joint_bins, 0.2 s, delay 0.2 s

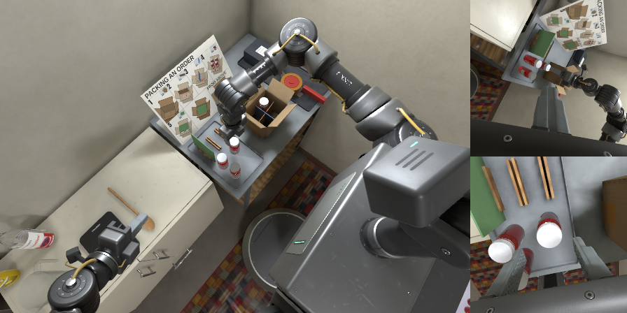R joints 96 17 -114 97 -67 4 -9, 521 -144 157, 0 0 -100, -4 -100 0, 65. L joints 133 73 -122 124 -39 25 -1, 471 278 417, 29 -71 -64, 24 -59 77, 0. Torso joints 902. Base. Camera 231 168 1036, 24 -26 -93, -77 -63 -2

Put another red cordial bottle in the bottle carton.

128 128 128 127 128 128 127 151 128 127 128 128 128 128 128 0 128 128 128 128
